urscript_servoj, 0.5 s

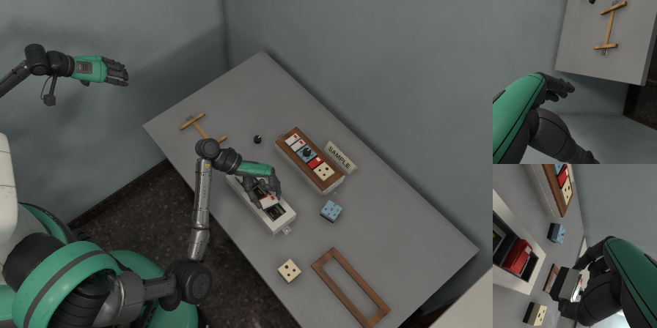R joints 37 19 -24 99 -34 -115 9, 501 -340 128, -38 -65 -66, 87 -50 0, 25, tips 15 19 124, 16 73 125, 7 45 63, -10 43 56, -22 42 51. L joints 33 57 -15 119 62 -73 -27, 518 267 181, 34 24 -91, -59 81 -1, 96, tips 15 12 123, 21 -106 124, 4 -106 125, -13 -107 122, -28 -104 102. Torso joints 246. Base. Camera 137 -590 1169, 36 31 -88, 59 -81 -5
servoj([0.6447, 0.3350, -0.4112, 1.7359, -0.5913, -2.0151, 0.1623]) # right
rq_move(188) # right
set_thumb([0.015, 0.019, 0.124]) # right
set_index([0.016, 0.073, 0.125]) # right
set_middle([0.007, 0.045, 0.063]) # right
set_ring([-0.010, 0.043, 0.056]) # right
set_little([-0.022, 0.042, 0.051]) # right
servoj([0.5753, 1.0005, -0.2557, 2.0816, 1.0738, -1.2755, -0.4649]) # left
rq_move(0) # left
set_thumb([0.015, 0.012, 0.123]) # left
set_index([0.021, -0.106, 0.124]) # left
set_middle([0.004, -0.106, 0.125]) # left
set_ring([-0.013, -0.107, 0.122]) # left
set_little([-0.028, -0.104, 0.102]) # left
set_torso([0.246])
set_base([0.000, 0.000, 0.0000])

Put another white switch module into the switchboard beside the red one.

servoj([0.6456, 0.3345, -0.4111, 1.7335, -0.5909, -2.0142, 0.1625]) # right
rq_move(229) # right
set_thumb([0.018, 0.041, 0.119]) # right
set_index([0.018, 0.052, 0.120]) # right
set_little([-0.021, 0.042, 0.051]) # right
servoj([0.5769, 0.9992, -0.2576, 2.0801, 1.0728, -1.2759, -0.4653]) # left
set_base([0.001, 0.022, -0.0140])
